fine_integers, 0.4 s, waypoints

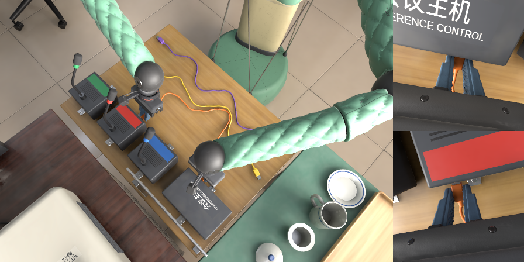R 816 -173 49, 24 -9 -97, -33 -94 0, 15. L 917 112 51, 3 -1 -100, -33 -94 0, 15. Camera 1124 164 1017, -33 -14 -93, -45 89 2
81647,-17279,4909,30286,-5174,3872,1491,91691,11175,5109,30907,-5269,524,1490

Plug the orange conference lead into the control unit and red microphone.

82712,-17659,4913,30275,-5174,3967,1,92710,10870,5090,30901,-5250,662,23
